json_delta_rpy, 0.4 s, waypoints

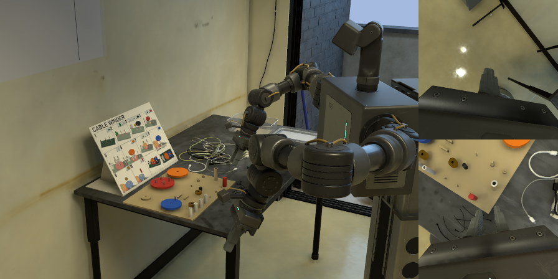R 357 -532 96, 42 8 -91, 17 -99 0, 26. L 507 291 202, 42 0 -91, 0 -100 0, 0. Base. Camera 699 1454 925, -11 -93 -34, -99 12 0

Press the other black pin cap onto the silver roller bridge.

{"right": {"position": {"x": 135.2, "y": 68.5, "z": -29.5}, "rotation": {"roll": 0.2, "pitch": -0.3, "yaw": 28.1}}, "left": {"position": {"x": 0.2, "y": 0.1, "z": -0.2}}}
